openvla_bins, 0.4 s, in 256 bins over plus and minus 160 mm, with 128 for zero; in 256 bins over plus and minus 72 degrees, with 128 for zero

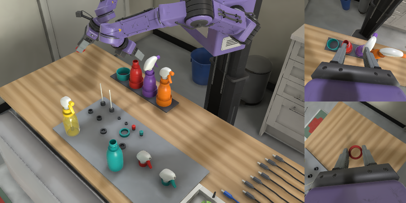R -336 -257 1438, -63 61 48, -8 -67 74, 41. L -72 -203 1311, 39 23 89, 78 42 -45, 52. Base. Camera 945, 0 -74 -67

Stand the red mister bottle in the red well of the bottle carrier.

128 128 128 128 128 128 102 136 192 79 129 132 164 153 128 128 128
